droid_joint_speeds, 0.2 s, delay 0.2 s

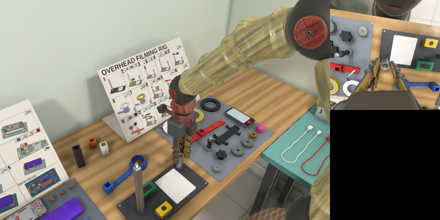R joints 3 -3 31 111 0 41 166, 465 -22 68, 0 0 -100, -19 98 0, 32. Torso joints 63. Base. Camera 32 440 795, 57 -52 -64, -67 -74 0

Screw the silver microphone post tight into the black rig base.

[0.03, 0.00, 0.00, 0.00, 0.07, 0.01, -2.14, 0.76, 0.000, 0.000, 0.000, 0.00]
